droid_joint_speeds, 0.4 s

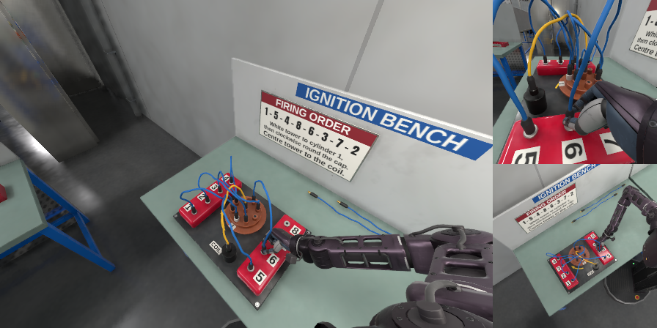R joints 31 64 -88 111 -26 -18 129, 353 -135 916, -3 58 -81, 100 8 2, 4, tips 16 27 104, 13 49 105, 6 38 52, -9 36 47, -18 35 42. Torso joints 846. Base. Camera 128 -20 1569, 68 -15 -71, -22 -98 0

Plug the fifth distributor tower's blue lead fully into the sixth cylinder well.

[-0.16, 0.07, 0.22, 0.03, -0.09, 0.17, 0.18, 0.90, 0.000, -0.051, 0.018, -0.011, 0.050, 0.019, 0.000, 0.000, 0.000, 0.000, 0.000, 0.000, 0.000, 0.000, 0.000, 0.000, 0.000, 0.000, 0.000]
